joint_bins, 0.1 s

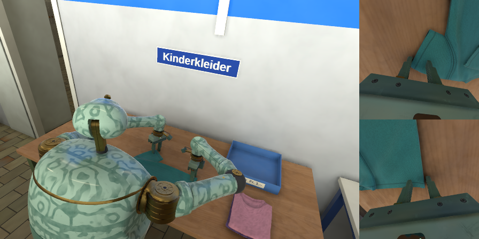R joints 91 41 -87 95 120 -109 -2, 516 -212 824, -11 0 -99, 99 1 -11, 35. L joints 95 8 -91 52 123 -109 -30, 609 81 823, -11 4 -99, -94 33 12, 36. Torso joints 232. Base. Camera -277 -437 1665, 79 33 -51, 42 -90 6

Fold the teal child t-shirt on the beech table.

127 128 128 128 126 129 127 82 127 128 128 127 126 129 127 84 128 128 128 128
